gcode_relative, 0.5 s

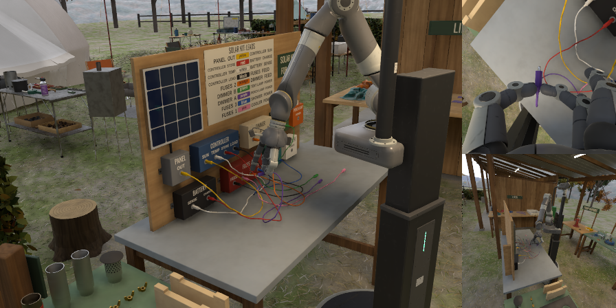R 264 405 232, -1 32 -95, 89 -43 -15, 5, tips 0 -16 158, 30 95 176, 0 13 161, -30 94 176. Base. Camera -923 1364 851, 78 -53 -33, -57 -82 -4

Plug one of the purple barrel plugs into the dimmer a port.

G91 G1 X94.8 Y-69.8 Z12.4 A-2.4 B-2.3 C-14.4 S0.0
M100 (thumb) 0.0 0.0 0.1
M100 (index) 0.0 -1.7 1.3
M100 (middle) 0.0 -0.1 0.1
